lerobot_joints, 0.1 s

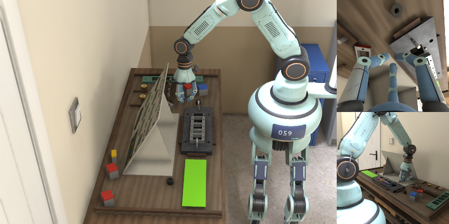R joints 92 28 111 21 43 -134, 4 -467 91, 13 0 -99, 89 45 11, 20, tips 0 -18 147, 15 9 146, -16 9 147. Torso joints 287. Base. Camera 1689 -372 1165, -82 -8 -56, -8 100 -3
{"j1.pos": 91.8, "j2.pos": 28.4, "j3.pos": 110.6, "j4.pos": 21.2, "j5.pos": 43.5, "j6.pos": -134.1, "grip.pos": 14, "thumb_x.pos": 0.0, "thumb_y.pos": -18.1, "thumb_z.pos": 146.9, "index_x.pos": 15.5, "index_y.pos": 8.6, "index_z.pos": 146.5, "middle_x.pos": -15.5, "middle_y.pos": 9.4, "middle_z.pos": 147.0, "t1.pos": 286.5, "forward.pos": 0.0, "left.pos": 0.0, "turn_left.pos": 0.0}

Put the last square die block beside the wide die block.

{"j1.pos": 94.0, "j2.pos": 33.2, "j3.pos": 104.5, "j4.pos": 21.3, "j5.pos": 45.0, "j6.pos": -151.7, "grip.pos": 14, "thumb_x.pos": 0.0, "thumb_y.pos": -18.8, "thumb_z.pos": 146.6, "index_x.pos": 15.8, "index_y.pos": 8.7, "index_z.pos": 146.6, "middle_x.pos": -15.4, "middle_y.pos": 9.3, "middle_z.pos": 147.0, "t1.pos": 286.5, "forward.pos": 0.2, "left.pos": -0.1, "turn_left.pos": 0.0}
